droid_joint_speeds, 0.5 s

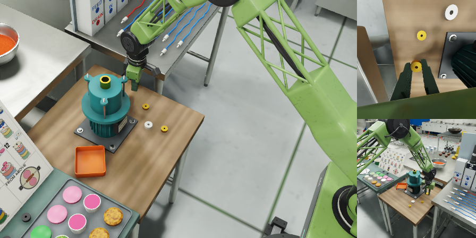R joints 11 54 95 0 31 -27, 903 -169 73, -1 0 -100, -26 97 1, 23. Torso joints 681. Base. Camera 417 723 1190, 19 -59 -78, -88 -45 12

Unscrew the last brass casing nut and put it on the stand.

[0.01, 0.14, -0.01, 0.01, -0.13, 0.68, 1.00, 0.000, 0.000, 0.000, 0.000]
